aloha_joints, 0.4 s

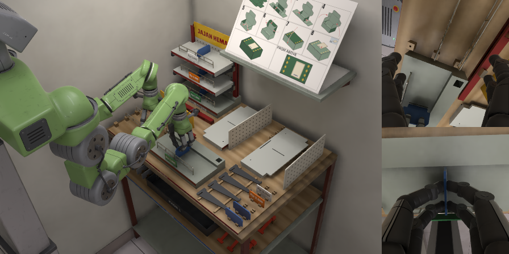R joints -15 1 72 26 137 122 -112, 551 -75 939, 1 -1 -100, -9 -100 1, 0, tips 18 -6 146, 18 7 145, -18 7 146, -18 -6 146. L joints -10 13 44 51 126 140 -26, 576 107 952, 0 0 -100, 95 30 0, 126, tips 18 74 147, 18 -74 146, -18 -74 146, -18 74 146. Torso joints 775. Base. Camera -279 -987 2062, 53 55 -64, 68 -73 -6
[-0.183, 0.234, 0.776, 0.897, 2.195, 2.447, -0.458, 1.00, 0.018, 0.074, 0.147, 0.018, -0.074, 0.146, -0.018, -0.074, 0.146, -0.018, 0.074, 0.146, -0.261, 0.020, 1.259, 0.452, 2.394, 2.134, -1.961, 0.00, 0.018, -0.006, 0.146, 0.018, 0.007, 0.145, -0.018, 0.007, 0.146, -0.018, -0.006, 0.146, 0.775, 0.000, 0.000, 0.000]

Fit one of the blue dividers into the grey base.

[-0.183, 0.234, 0.776, 0.897, 2.195, 2.447, -0.457, 1.00, 0.018, 0.074, 0.146, 0.018, -0.074, 0.146, -0.018, -0.074, 0.146, -0.018, 0.074, 0.147, -0.248, 0.003, 1.267, 0.464, 2.417, 2.130, -1.976, 0.00, 0.018, 0.017, 0.132, 0.018, -0.028, 0.122, -0.018, -0.028, 0.121, -0.018, 0.029, 0.121, 0.775, 0.000, 0.000, 0.000]
